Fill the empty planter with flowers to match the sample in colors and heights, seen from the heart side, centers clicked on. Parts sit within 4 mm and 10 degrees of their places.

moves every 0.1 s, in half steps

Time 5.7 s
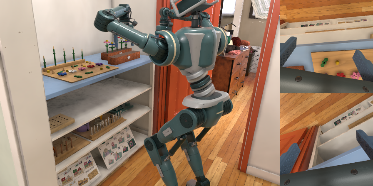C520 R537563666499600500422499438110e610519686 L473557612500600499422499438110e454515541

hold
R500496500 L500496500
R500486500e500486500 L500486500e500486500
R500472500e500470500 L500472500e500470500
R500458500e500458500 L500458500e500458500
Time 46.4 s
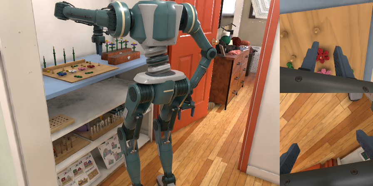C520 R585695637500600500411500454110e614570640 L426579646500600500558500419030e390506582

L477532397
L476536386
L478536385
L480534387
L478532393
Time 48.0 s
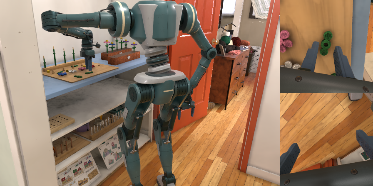C520 R585695637500600500411500454110e614570640 L416595604500600500559500419030e390516537

L500528500
L500518500
L500510500
hold
hold
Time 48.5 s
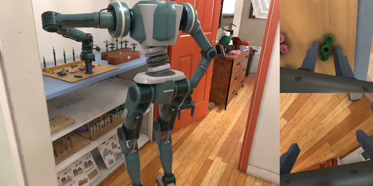C520 R585695637500600500411500454110e614570640 L416599604500600500559500419030e390517539

L500500500500500500470
hold
hold
hold
hold
hold
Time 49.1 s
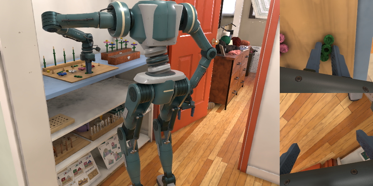C520 R585695637500600500411500454110e614570640 L416599604500600500559500419020e390517539

L500492500
L500484500500504500500
L497478503501516502500
L490474508503528505500
L467464524505540505500
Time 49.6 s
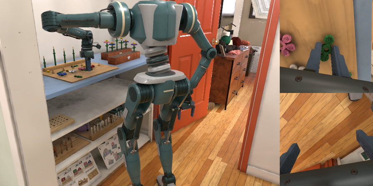C520 R585695637500600500411500454110e614570640 L415594605498600501547502412020e390517537

L442456541504550507500
L424448555504558509500
Re500500500 L416446563504560509500e491480527
L411444564503560511500
L409444563503562513500
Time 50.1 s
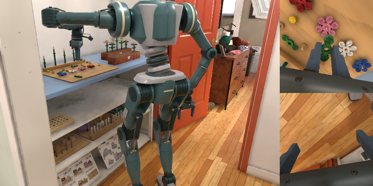C520 R585695637500600500411500454110e614570640 L394580621493599507495507400020e389513542

L411444564501562513500
L411444566501560513500
L411444564500560515500
L414444562500560516500e496476548
L421450556500554516500e498474549
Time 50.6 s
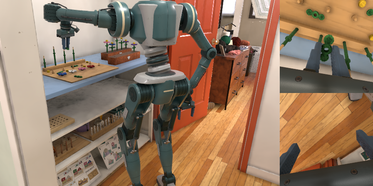C520 R585695637500600500411500454110e614571640 L371564638487598514443504418020e387507554

L432460548498546514500
L455486532497532510500
L477510517498518506500
L491516504
hold
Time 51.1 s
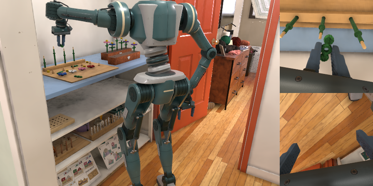C520 R585695637500600500411500454110e614570640 L363563644484597516427499431020e387505562

hold
L502500501
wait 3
L501500502
hold
L500500500
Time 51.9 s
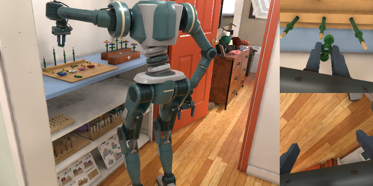C520 R585695637500600500411500454110e614570640 L363563644484597516428499431020e387505562

hold
hold
L515508506502500499500
L527516509
L521518507
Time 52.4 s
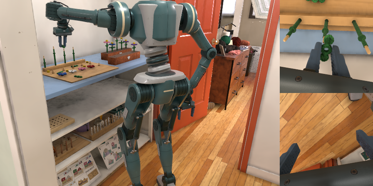C520 R585695637500600500411500454110e614570640 L366564645485597517428500431020e387506562

L507518504
L500518500
L501520498
L502518499
L503514497
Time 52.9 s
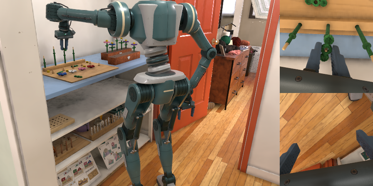C520 R585695637500600500411500454110e614570640 L367569645485597517428501431020e387507562

L501512496
L501514498498500499500
L499512502490500491500
L498508501482500483500
L497506503478500480500
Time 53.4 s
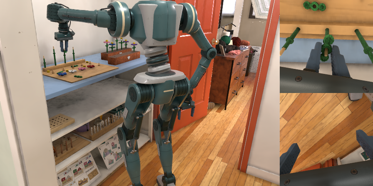C520 R585695637500600500411500454110e614570640 L367572645491599510428500431020e387508566

L498506501480500480500
L499504502488500489500
hold
hold
L498500499500500500500
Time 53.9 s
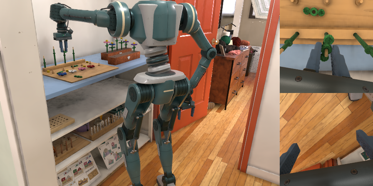C520 R585695637500600500411500454110e614570640 L367573646500600501427500431020e388508573

L498500499
hold
L502502501
L500512500
L500522500
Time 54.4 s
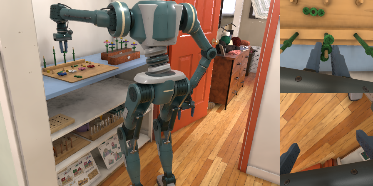C520 R585695637500600500411500454110e614570640 L367575646500600501427500431020e388508574

L500522500
L500514500500500500510
hold
L500502500
hold
L500498500
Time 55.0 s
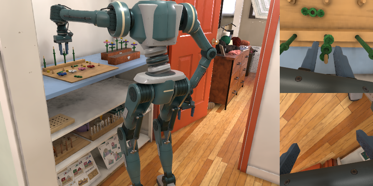C520 R585695637500600500411500454110e614570640 L367578646500600501427500431030e388510574

L500488500
L500474500500498500500
L503472497500492500500e501480496
L507478487501482498529e500482485
L523494460501470498500e495494455
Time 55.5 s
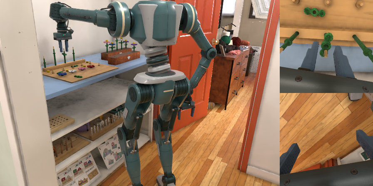C520 R585695637500600500411500454110e614571640 L367572645500600501432501427034e388506572

L541510430500462500500
L555520409500456500500
L562524398501452498500
L565526395501450498500
L562530396499452498500
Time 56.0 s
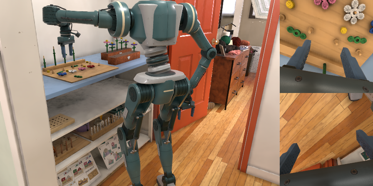C520 R585695637500600500411500454110e614570640 L381577621500600501467501406059e388511546

L555542409498458499500
L544554427498466499500
L528552456501478498500
L511540480
L502524494
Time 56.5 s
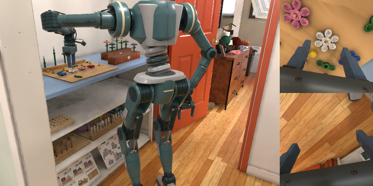C520 R585695637500600500411500454110e614570640 L390589605500600501492501400059e393516531

hold
hold
hold
L499514502498500501500
L501528504
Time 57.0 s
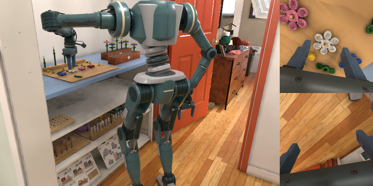C520 R585695637500600500411500454110e614570640 L390592605500600500492500400059e392516532

L501532504
L499526502
L501518498
L500510500
hold
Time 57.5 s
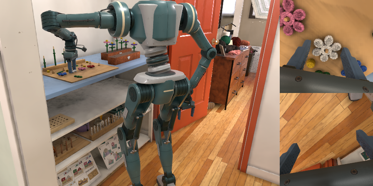C520 R585695637500600500411500454110e614570640 L390597605500600500492500400059e391516534

hold
L500500500500500500477
hold
hold
hold
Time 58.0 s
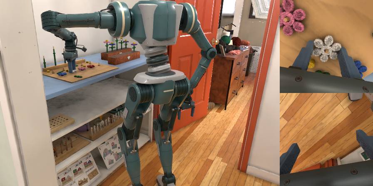C520 R585695637500600500411500454110e614570640 L390597605500600500492500400047e391516535

hold
hold
L500484500
L500468500500498500500
L497464503500496500500
L493466511500492500500
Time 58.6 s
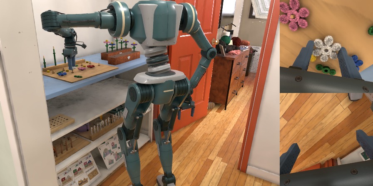C520 R585695637500600500411500454110e614570640 L389591606500600500494500400047e392516533

L475458531500488500500
L457446555500486500500
L444434574500482500500e480470569
L439430583500482500500e481464580
L435428584500482500500e486462587
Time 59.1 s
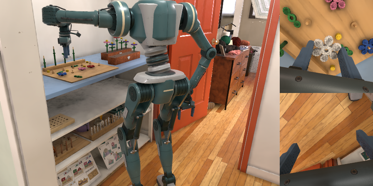C520 R585695637500600500411500454110e613570640 L377575623500600500509500400047e388511547

L435430582499482502500
L438430581499482502500
L446440573499482502500
L462470552502488501500
L476502529502494501500
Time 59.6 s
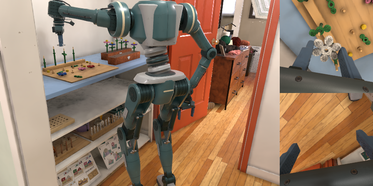C520 R585695637500600500411500454110e614570640 L364562641501600500523500403047e388504568

L487512509
hold
hold
L500500500
hold
L506504508
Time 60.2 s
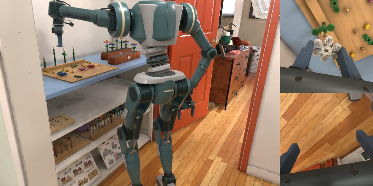C520 R585695637500600500411500454110e614570640 L363563642500600500523500403047e388504570

L514508516
L519508522
L514508518
L510510511
L503512503
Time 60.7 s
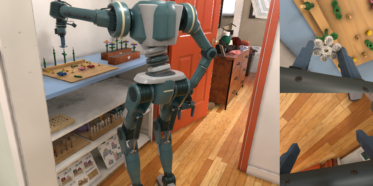C520 R585695637500600500411500454110e614570640 L367565646500600500523500403047e388505573

L500512500
L500510500
L500510500
L500512500
L501510498
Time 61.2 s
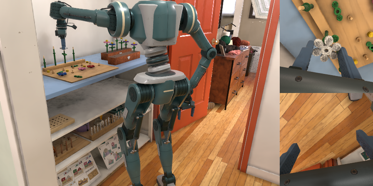C520 R585695637500600500411500454110e614570640 L367568646500600500523500403047e388506574

hold
L500500500
hold
hold
L500506500
L500514500
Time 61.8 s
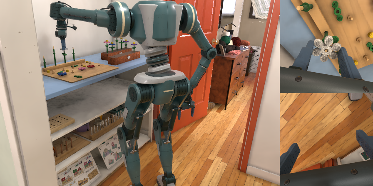C520 R585695637500600500411500454110e614570640 L367570646500600500523500403047e388506574

L500514500
L500510500500500500511
L500506500
hold
hold
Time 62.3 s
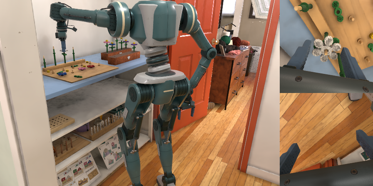C520 R585695637500600500411500454110e614570640 L367572646500600500523500403058e388507574

L500498500
L500488500
L500478500500500500470
L509468498
L525468498e501482488
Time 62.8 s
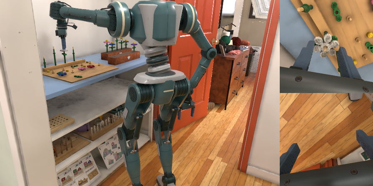C520 R585695637500600500411500454110e614570640 L368566645500600500523500403041e388506573

L557498496500502500500e500486485
L588536494500504500500e497502479
L606562490500506500500
L608568491
L593576491499504498500
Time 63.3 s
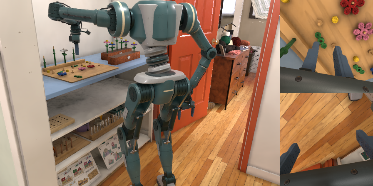C520 R585695637500600500411500454110e614570640 L392578643499600500520500402028e387506569

L574580492
L545570495501502498500
L519548499
L502524499
hold
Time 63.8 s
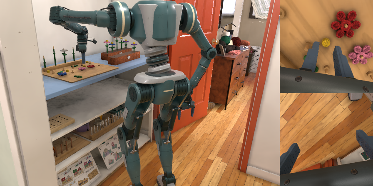C520 R585695637500600500411500454110e614570640 L400592642500600500519500402028e387511572

L500500500
hold
L499502502
L499514502
L501526502
L502530501e502506515
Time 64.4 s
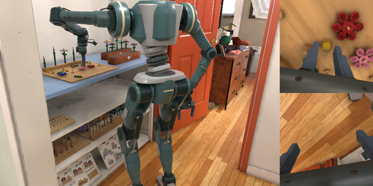C520 R585695637500600500411500454110e614570640 L400595643500600500519500402028e387512573

L500526500
L498518499
L500510500
L500504500
hold
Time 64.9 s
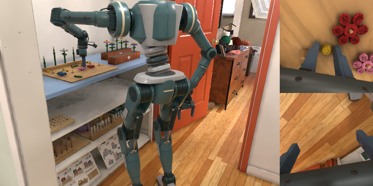C520 R585695637500600500411500454110e614570640 L400599643500600500519500402028e388513575

L500500500500500500472
L500500500
hold
hold
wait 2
L500490500
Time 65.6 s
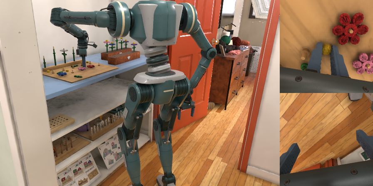C520 R585695637500600500411500454110e614570640 L400599643500600500519500402017e388513575

L500480500
L498468501
L494456500500496500500
L481432501500490500500
L464412503498486499500
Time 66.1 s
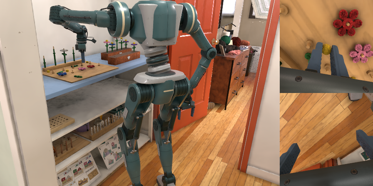C520 R585695637500600500411500454110e614570640 L398588643500600500522500402017e387510571

L441410505498482499500
L420416504499478502500e502472492
L410424504499476502500e503474497
L408428505500476500500e504476507
L414434506500478500500e504482516
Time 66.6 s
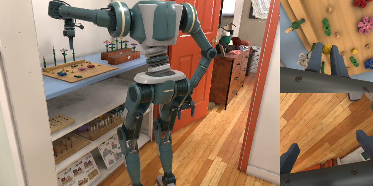C520 R585695637500600500411500454110e614570640 L378566644501600500541500409017e388503570

L422444505499480502500
L446474502499486502500
L470502503499492502500
L487512501
hold
